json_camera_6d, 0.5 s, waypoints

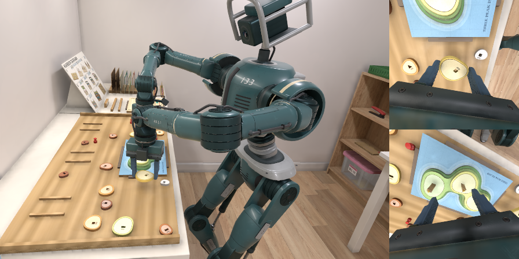R -200 22 1036, -9 90 42, 71 35 -61, 75. L -165 148 864, -8 90 42, 99 11 -4, 62. Base. Camera 574, 9 -90 -42
{"right": {"position": [-0.200, 0.022, 1.036], "rotation": [0.694, -0.242, 0.678, 0.715, 0.350, -0.605], "gripper": 0.075}, "left": {"position": [-0.165, 0.148, 0.864], "rotation": [0.087, -0.411, 0.907, 0.993, 0.113, -0.043], "gripper": 0.062}, "base": [0.000, 0.000, 0.000]}

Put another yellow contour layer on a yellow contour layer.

{"right": {"position": [-0.230, -0.039, 1.162], "rotation": [0.978, -0.007, 0.211, 0.193, 0.430, -0.882], "gripper": 0.075}, "left": {"position": [-0.191, 0.061, 0.939], "rotation": [0.681, -0.253, 0.687, 0.726, 0.351, -0.591], "gripper": 0.050}, "base": [0.000, 0.000, 0.000]}
